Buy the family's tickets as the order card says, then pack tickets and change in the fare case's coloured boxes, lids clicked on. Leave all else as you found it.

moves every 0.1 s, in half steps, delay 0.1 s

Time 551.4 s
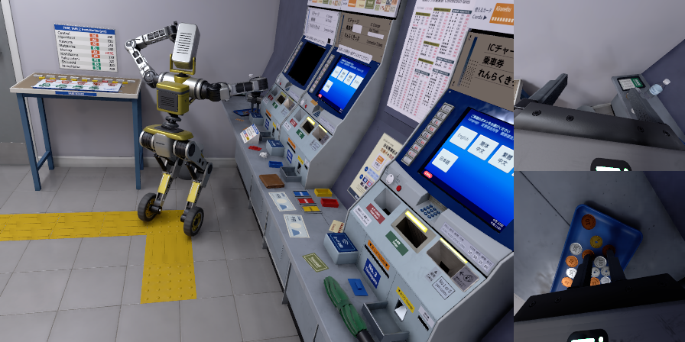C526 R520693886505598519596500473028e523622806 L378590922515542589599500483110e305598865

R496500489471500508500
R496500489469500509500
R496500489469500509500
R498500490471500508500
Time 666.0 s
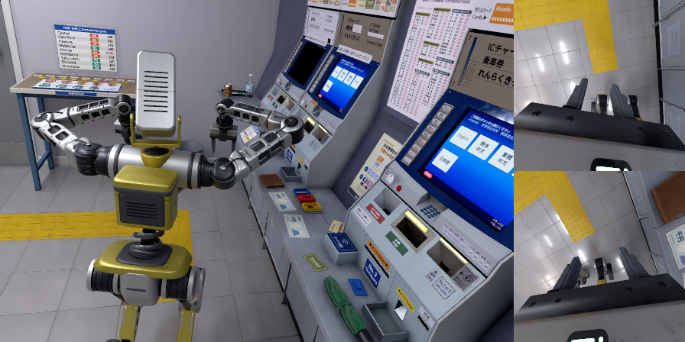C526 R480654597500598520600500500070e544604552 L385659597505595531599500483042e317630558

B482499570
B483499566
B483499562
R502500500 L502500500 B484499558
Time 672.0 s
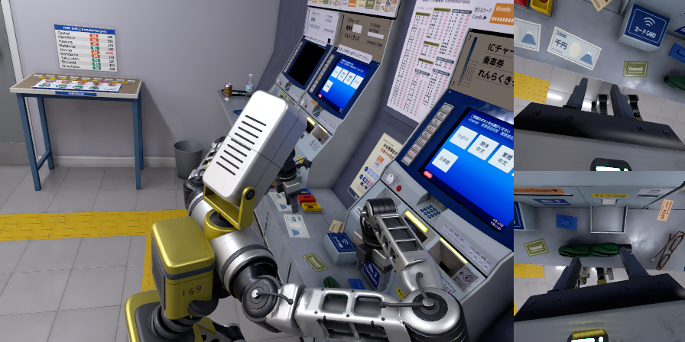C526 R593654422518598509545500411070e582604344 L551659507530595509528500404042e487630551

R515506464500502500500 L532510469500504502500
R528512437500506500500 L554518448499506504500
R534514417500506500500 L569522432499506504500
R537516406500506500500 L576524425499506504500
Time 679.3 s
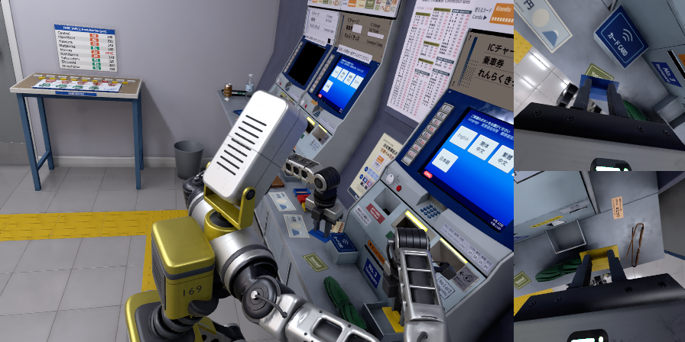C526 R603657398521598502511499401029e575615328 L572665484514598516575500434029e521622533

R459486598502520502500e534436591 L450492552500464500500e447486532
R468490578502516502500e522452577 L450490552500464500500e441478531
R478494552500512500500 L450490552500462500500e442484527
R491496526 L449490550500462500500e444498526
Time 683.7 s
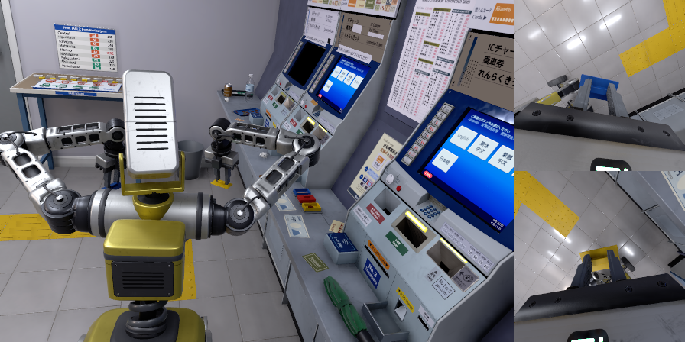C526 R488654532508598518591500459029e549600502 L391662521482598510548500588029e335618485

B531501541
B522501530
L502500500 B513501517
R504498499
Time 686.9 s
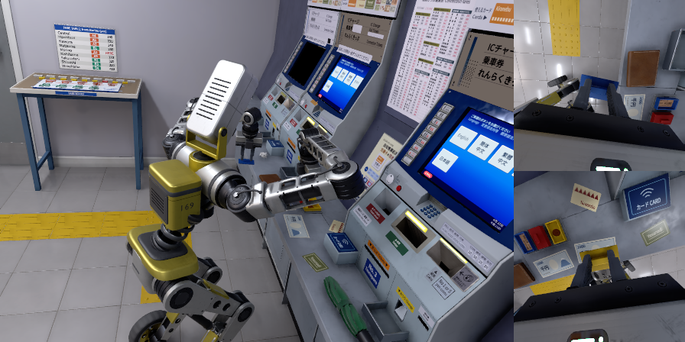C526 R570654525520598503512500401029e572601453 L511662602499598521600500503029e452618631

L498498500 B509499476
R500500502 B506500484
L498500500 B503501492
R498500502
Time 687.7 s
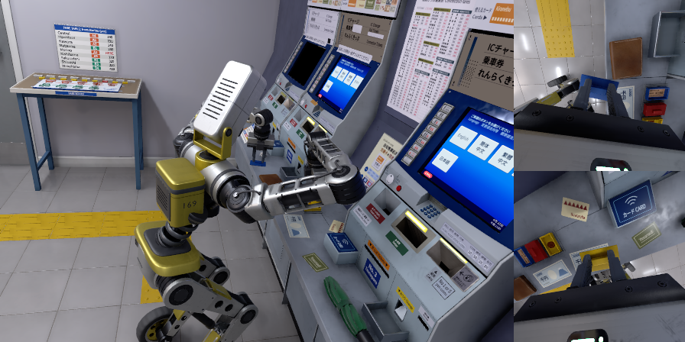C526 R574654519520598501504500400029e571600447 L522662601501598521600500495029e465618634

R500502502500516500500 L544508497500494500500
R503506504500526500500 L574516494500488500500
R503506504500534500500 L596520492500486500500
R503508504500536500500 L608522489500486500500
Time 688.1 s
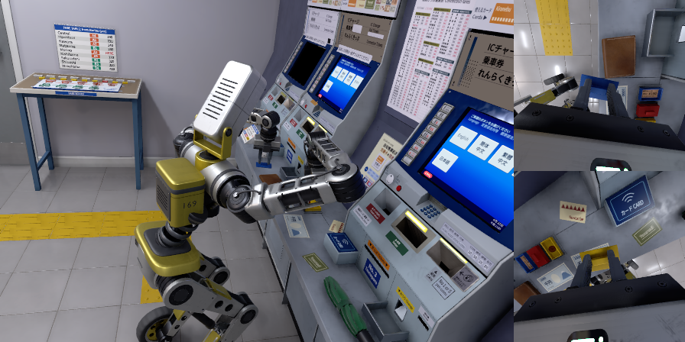C526 R574654520520598499493500400029e571600449 L531663600500598520600500500029e474618632

R503508504500536500500 L608522489502484498500
R503508505500538500500 L608522489502484498500
R503506505500538500500e498488519 L609524491500484498500e583506439
R501506506500538500500 L606530490500486498500
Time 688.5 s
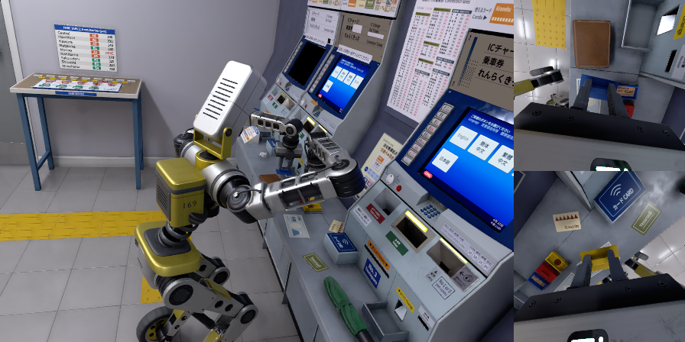C526 R575656521519598493465500406029e571598453 L554668598497598520599500512029e493620622

R501506504500538500500 L594538490502488498500
R501508504500538500500 L562546495502492500500
R501508506500538500500 L528544498
R501508506500536500500 L506526501500498498500
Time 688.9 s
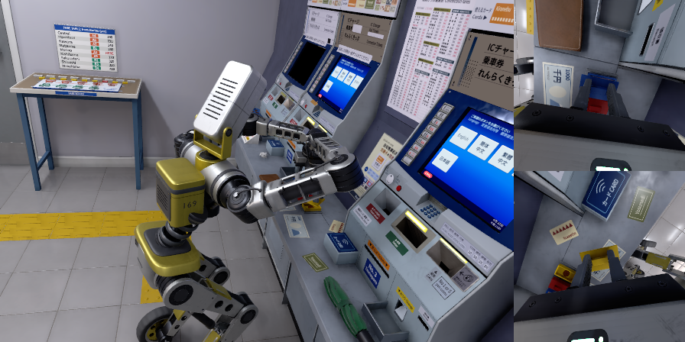C526 R576658522516598487440500420029e571597457 L573676596495598520598501521029e508624609

R501506506500536500500e497490515 L500510500
R501506504500538500500 L500500500
R501506506500536498500
R503506504500528500500
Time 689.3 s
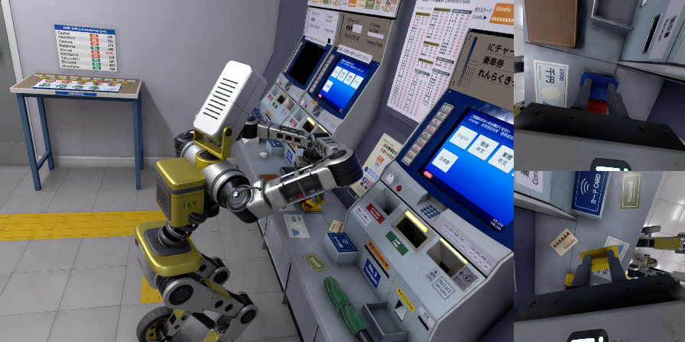C526 R576659523512598483420500440029e571595461 L574680596496598520598500522029e508626609

R500504502500520500500
hold
hold
R500500500500500500500
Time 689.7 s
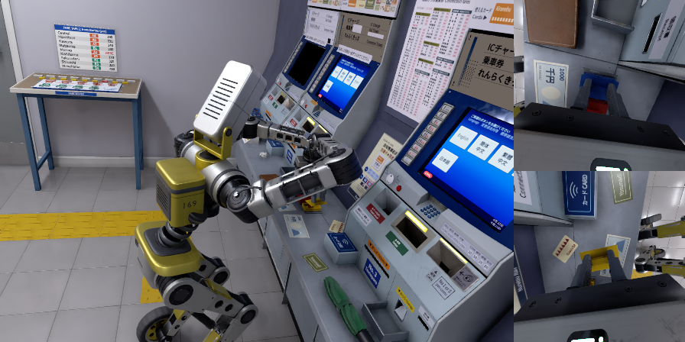C526 R576660523510598481411500454029e571595462 L574680596495598520598500522029e508626609

hold
L500502500
L504514497498500498500
L505528495496500499500
L504532497
L502526498
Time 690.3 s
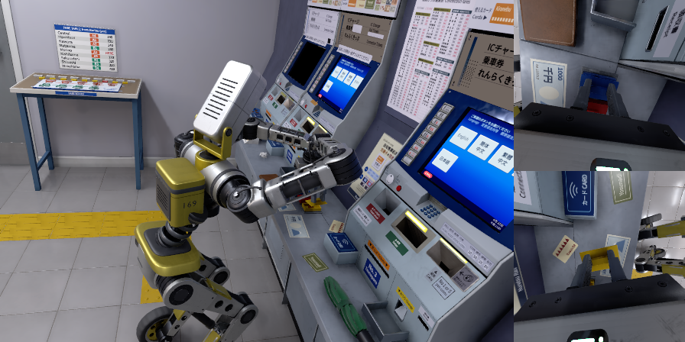C526 R576660523510598481411500454029e571595462 L574682596496598519598500522029e508628609

L500518500
L500512500
L500506500
hold
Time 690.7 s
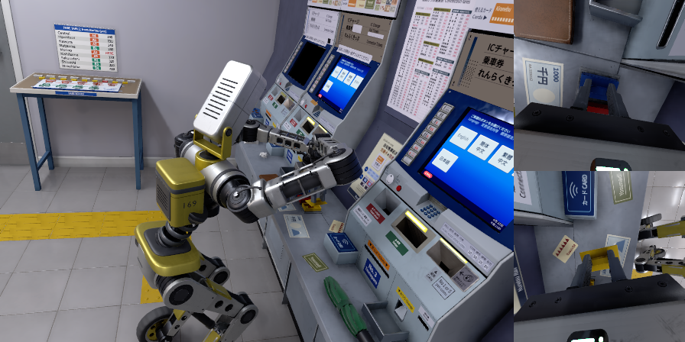C526 R576660523510598481411500454029e571595462 L575687595496598518598500522029e509630609

hold
L500512500
L498520500
L498528500
L500534500
L500534500
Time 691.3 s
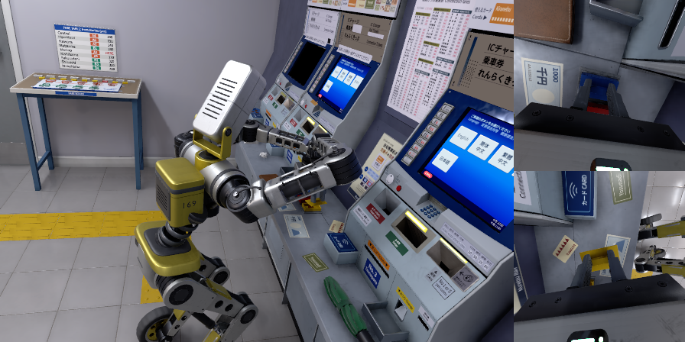C526 R576660523510598481411500454029e571595463 L575687595497598518598499522029e509631609

hold
hold
L500524500
L500518500
L500510500
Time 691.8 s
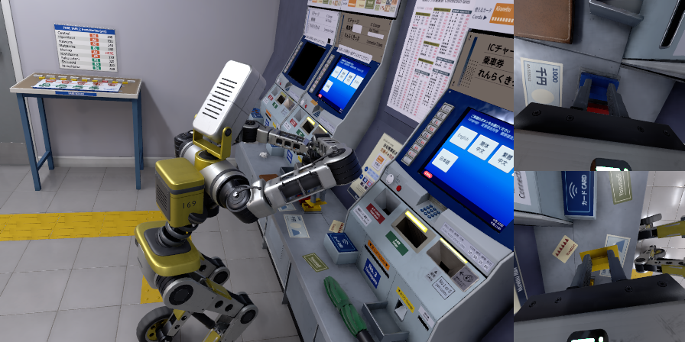C526 R576660523510598481411500454029e571595463 L575687595496598519598499522029e509631609

L500500500
L500494500
L500490500e496490501
L500490500e496488501
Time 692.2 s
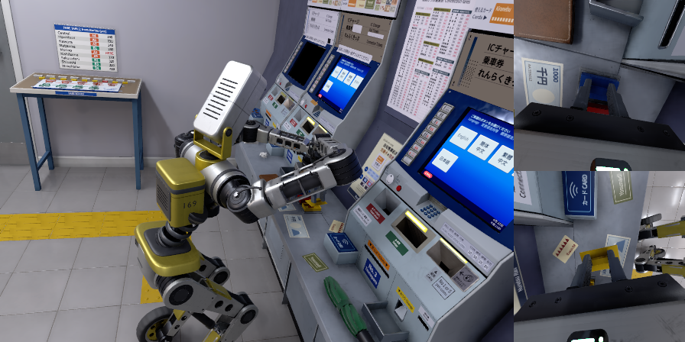C526 R576660524509598481411500454029e571595462 L575687595496598518598500522029e509631609

hold
hold
hold
L500502500
L500506500
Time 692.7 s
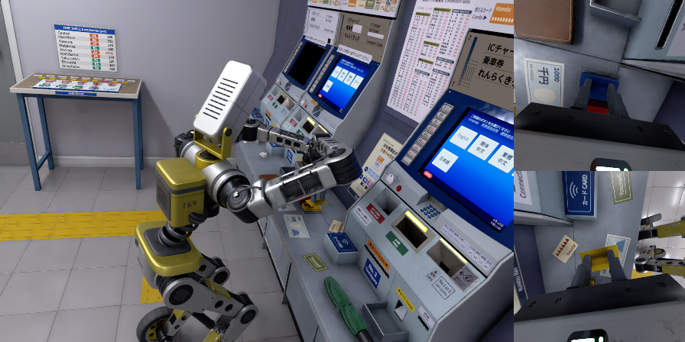C526 R576660524510598481411500454029e571595462 L575686595496598518598500522029e508629609

L500508500
L500508500500500500513
hold
hold
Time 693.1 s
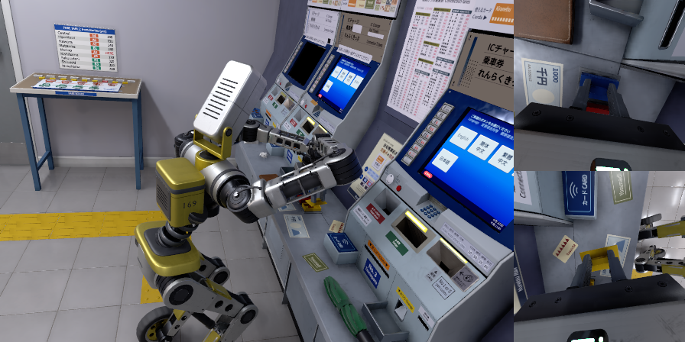C526 R576660524510598481411500454029e571595462 L575687595496598518598500522042e509630609

hold
L500496500
L500482500
L496464501
L480444502500504500500
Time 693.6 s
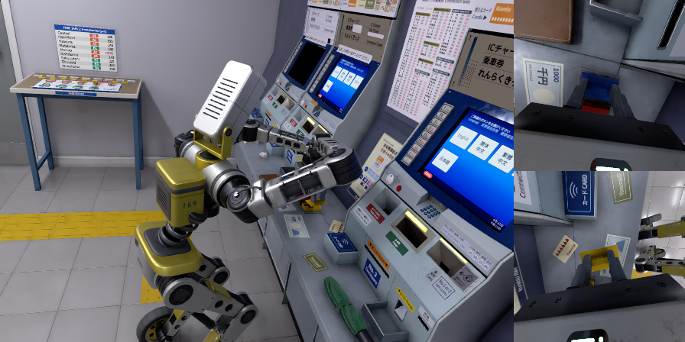C526 R576660524510598481411500454029e571595462 L574687595496598518598500522042e509629609

R501500504 L456432505500508500528
R502506520500504500500 L430446509500510500500e443466551
R505512542500508500500 L410466509500512500500e432472557
R511522569500514500500 L402478510500514502500
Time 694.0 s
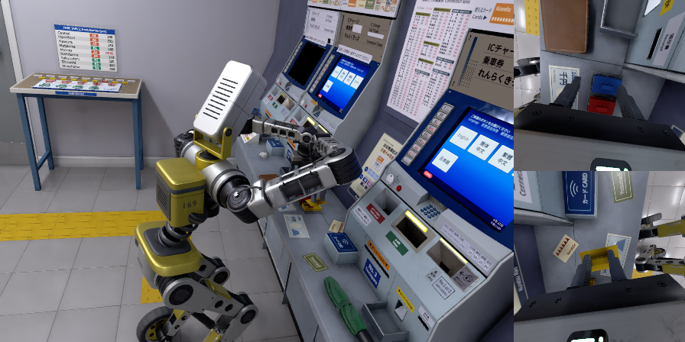C526 R576661525509598481411500455029e571595464 L566673596498598519599499517070e501623616

R513528591502518500500 L400480511500514502500
R514532603502520500500 L400480511500514502500
R514534603500520500500e490526608 L400478511502514502500
R513542599500520500500e485534605 L400480511502514502500
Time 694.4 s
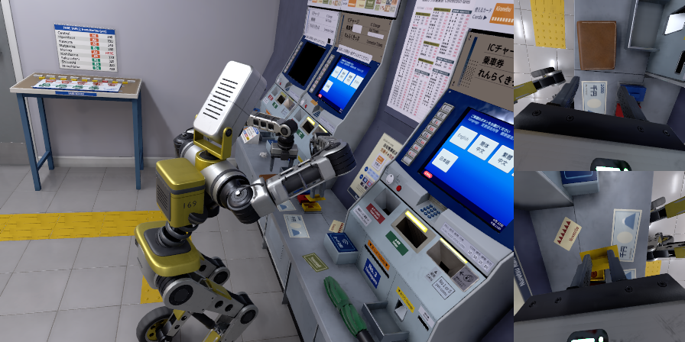C526 R579666543506598480406499466029e572598483 L544669599499598519600499506070e484620627

R513548589502518498500 L406482510500512502500
R508550556502510498500 L426486507500510502500
R505546523 L450490504500506502500
R503528505 L476494501
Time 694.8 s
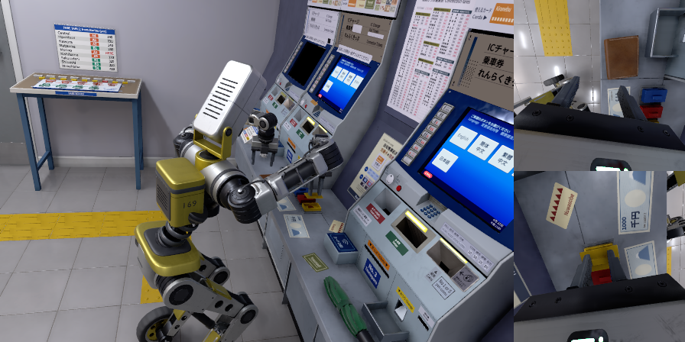C526 R581676561504598479402500478029e569607502 L525665601501598521600499497070e468619634

hold
hold
hold
L500500500500502500500
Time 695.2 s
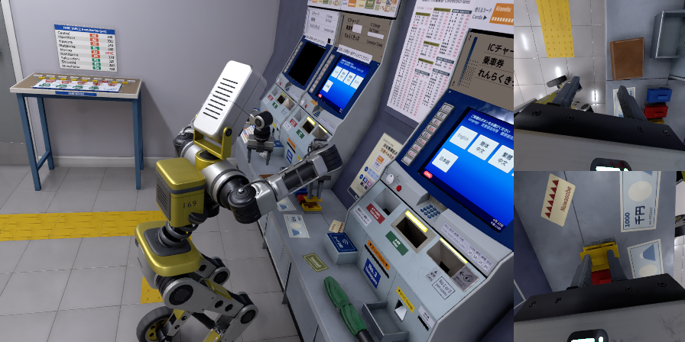C526 R582679562505598480402500478029e570608503 L522664601501598521600500496070e466619634

hold
hold
R500516500500502500500
R502532500
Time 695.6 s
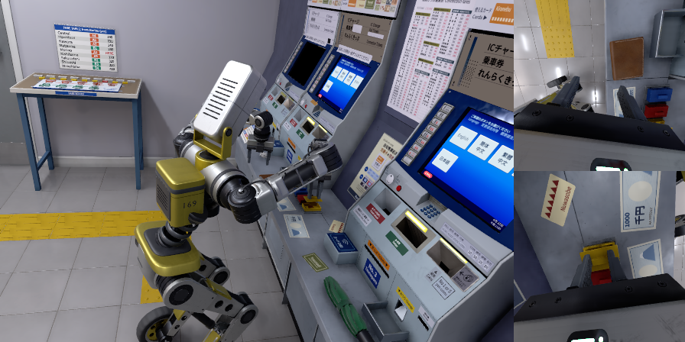C526 R582680562505598480402500478029e570608503 L522664601501598521600500495070e465619634

R502536500500502502500
R500528500
R500518500
R500512500
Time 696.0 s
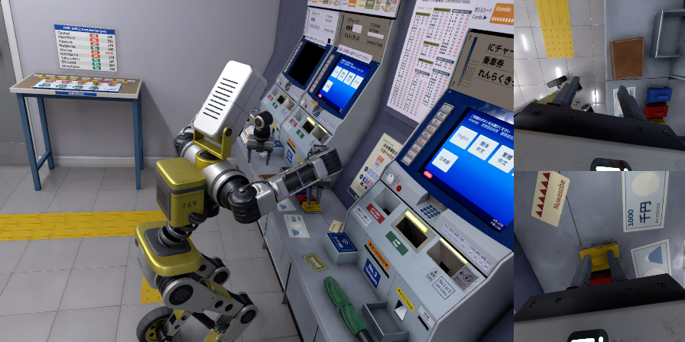C526 R582686561503598480402499479029e571612504 L522664601501598521600500495070e465619634

hold
hold
R500514500 L500502500
R500520500
R500528500
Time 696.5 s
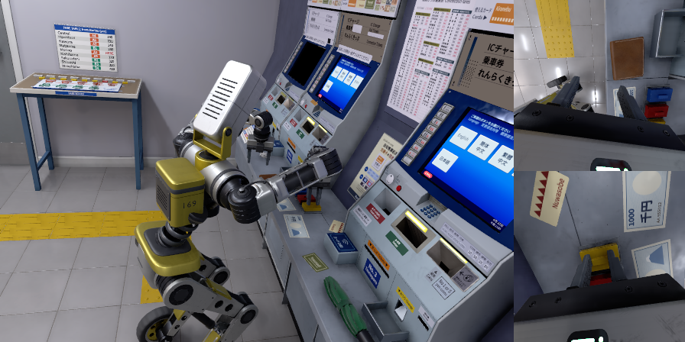C526 R582687562504598480402500479029e571612504 L522664601501598521600500495070e465619634

R500534500
R500534500
hold
hold
R500520498
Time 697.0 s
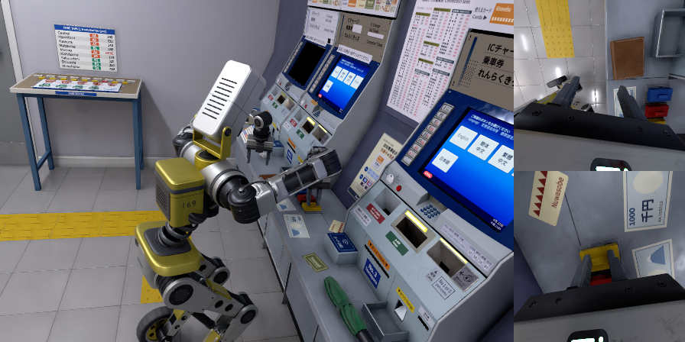C526 R582687562504598480402500480029e571613504 L522664601501598521600500495070e465619634

R500510498
R500500498
R500490498
hold
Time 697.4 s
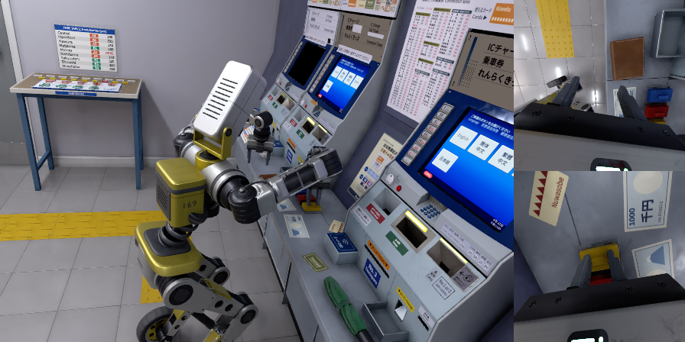C526 R582687562504598480402500479029e571613504 L522664601501598521600500495070e465620634

R500492500
hold
hold
hold
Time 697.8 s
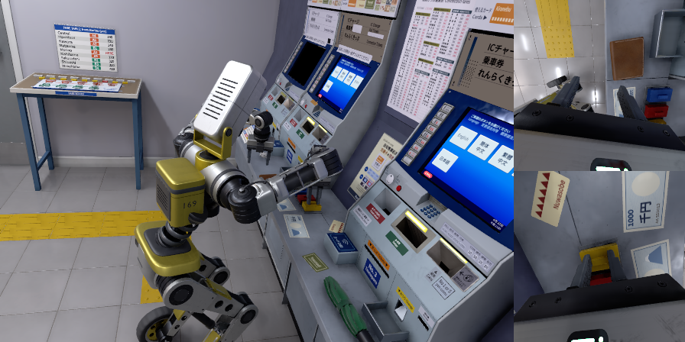C526 R582686561504598480402499479029e571612504 L522664601501598521600500495070e465619634

R500504502
R500508502
R500508500
R500506500500500500513
hold
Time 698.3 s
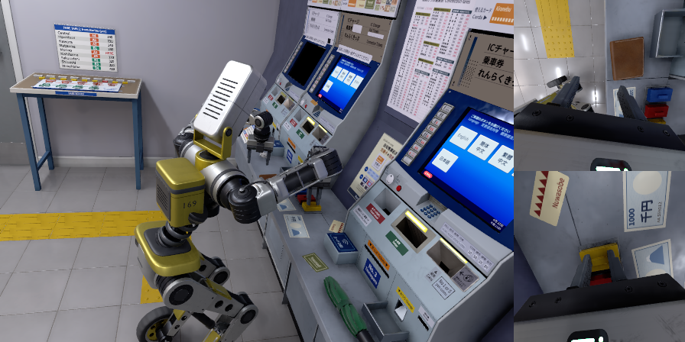C526 R582687562504598480402499479029e571613504 L522664601501598521600500495070e465619634

hold
hold
R500498500
R500484500
R498464498500498500500
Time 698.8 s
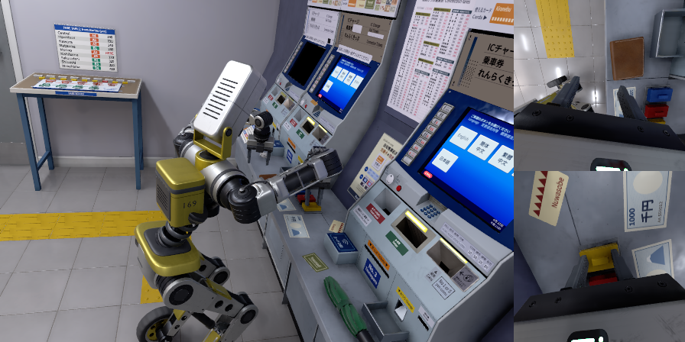C526 R582687562504598480402499479042e571613504 L522664601501598521600500495070e465619634

R494442491500492500500
R490430482500482500528e492454473
R484444475500474500500
R481466467500468500500
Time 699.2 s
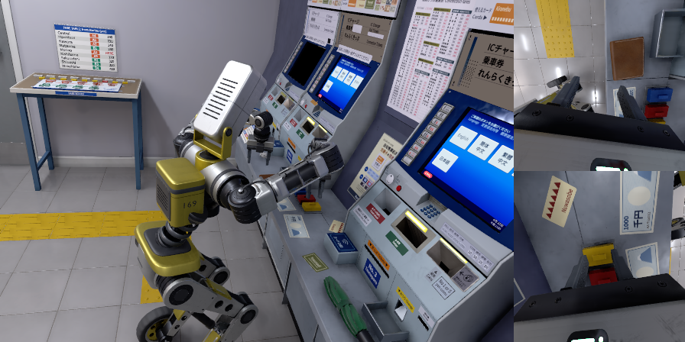C526 R581678560505598480403499475042e570606501 L522664601501598521600500495070e465620634

R480478465500466500500
R480478465500466500500
R480478465500464500500
R480478465498464500500
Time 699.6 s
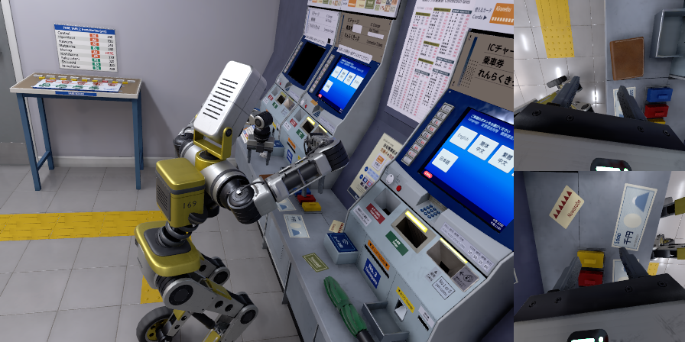C526 R576670553510598483413500450070e571600492 L522664601501598521600500495070e465620634

R480478465498466500500
R478478466500466500500 L500500500
R478478466500466500500
R478478466500466500500e496484460
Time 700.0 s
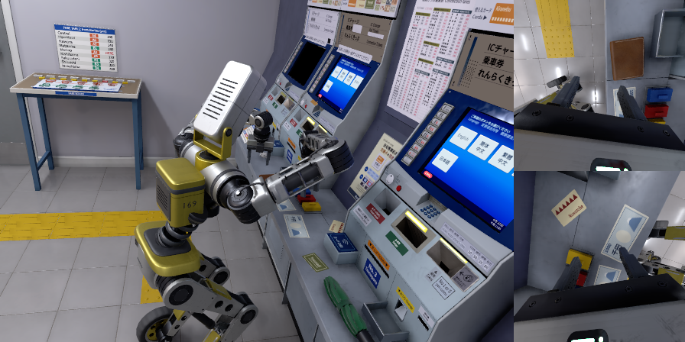C526 R573665546514598485428500431070e571597482 L522664601501598521600500495070e465620634

R480480465498466500500
R480478465500466500500
R481478467500466500500
R479480468500468500500
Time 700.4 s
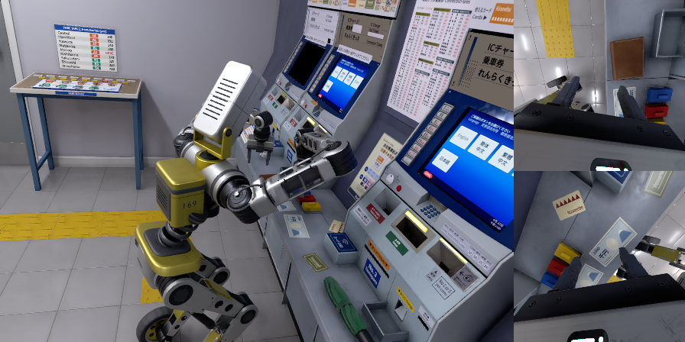C526 R567660538518598490451500413070e571594473 L522664601501598521600500495070e465620634

R482484475498474500500
R490488484498484500500
R496494493500492500500
hold
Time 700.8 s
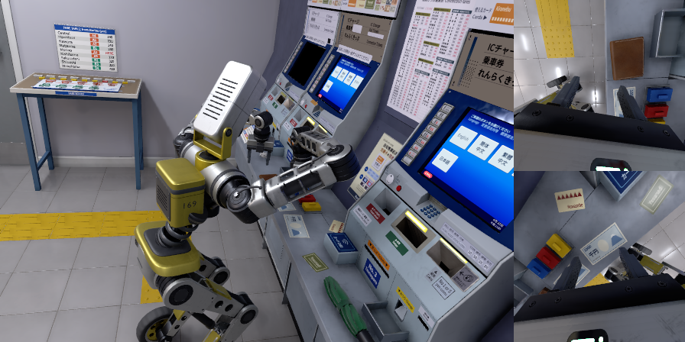C526 R564657532520598493468500405070e570594466 L522664601501598521600500495070e465620634

hold
hold
hold
hold
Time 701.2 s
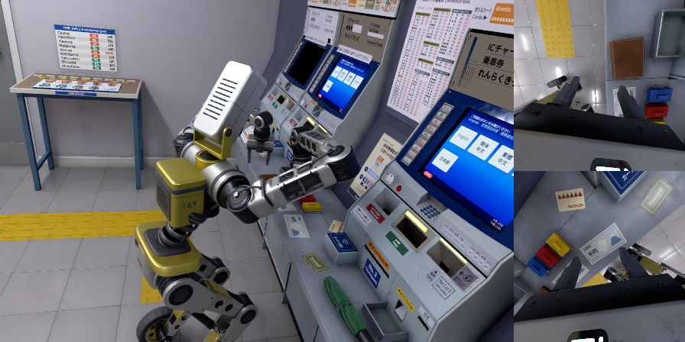C526 R564656532520598494470500405070e570594466 L522664601501598521600500495070e465620634

hold
hold
hold
hold
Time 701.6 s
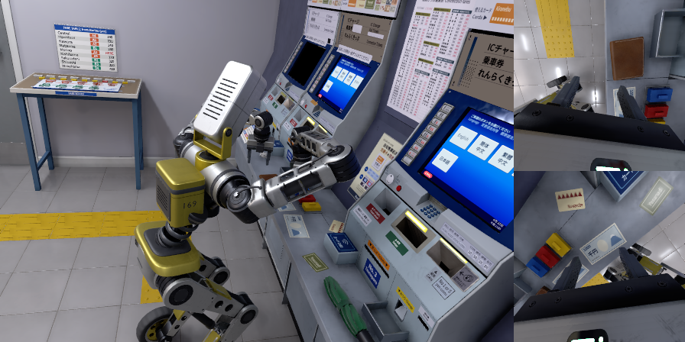C526 R564656532520598494470500405070e570594466 L522664601501598521600500495070e465620634

done
